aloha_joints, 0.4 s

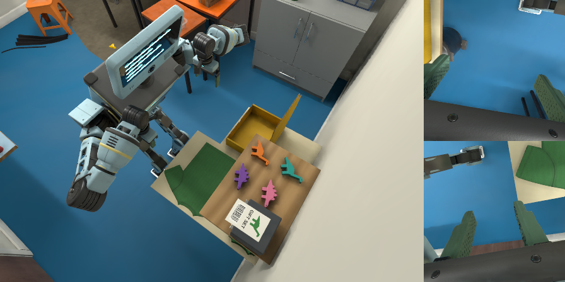R joints 137 45 -67 140 -52 101 12, 269 -169 1025, -9 0 -100, 100 0 -9, 50. L joints 124 56 -46 142 -51 115 5, 277 245 1042, 1 -1 -100, -100 0 -1, 110. Torso joints 342. Base. Camera 801 -372 1936, -30 35 -89, 80 60 -3
[2.164, 0.986, -0.811, 2.476, -0.890, 2.002, 0.089, 1.00, 2.391, 0.782, -1.176, 2.442, -0.903, 1.757, 0.210, 0.45, 0.342, 0.000, 0.000, 0.000]

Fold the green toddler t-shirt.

[2.241, 0.930, -0.995, 2.457, -0.987, 1.910, 0.086, 0.88, 2.350, 0.775, -1.215, 2.431, -0.997, 1.757, 0.183, 0.48, 0.340, 0.000, 0.000, 0.000]
